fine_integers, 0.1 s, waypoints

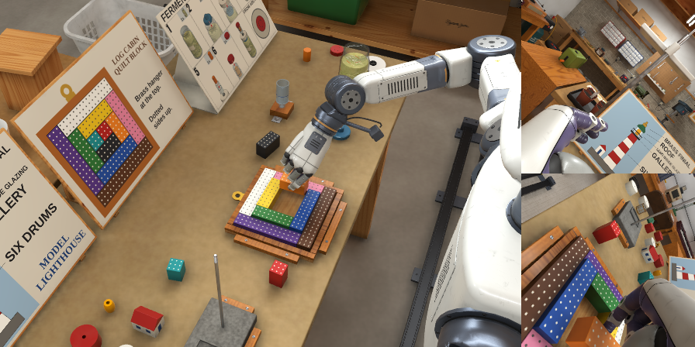R 469 -264 75, 40 -1 -92, 0 100 -1, 13, tips 15 27 124, 16 66 125, 7 45 63, -10 43 56, -22 42 51. L 454 421 257, 65 -76 -6, -76 -65 -3, 96, tips 15 12 123, 21 -106 124, 4 -106 125, -13 -107 122, -28 -104 102. Base. Camera 197 569 1043, 27 -62 -74, -92 -39 0
46929,-26355,7479,51,27337,-89,1349,1506,2712,12443,1553,6614,12533,673,4508,6276,-991,4340,5563,-2186,4196,5086,45369,42104,25659,17591,-8427,16810,9600,1501,1196,12309,2112,-10564,12424,398,-10618,12530,-1257,-10691,12154,-2815,-10437,10222,0,0,0

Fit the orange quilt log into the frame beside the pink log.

46929,-26355,7279,50,27335,-91,0,1622,4165,12058,1735,5224,12141,675,4514,6273,-1003,4368,5544,-2115,4104,5146,45365,42108,25662,17591,-8427,16811,9600,1501,1195,12310,2112,-10563,12425,398,-10616,12531,-1257,-10692,12154,-2815,-10436,10223,4,-77,-1
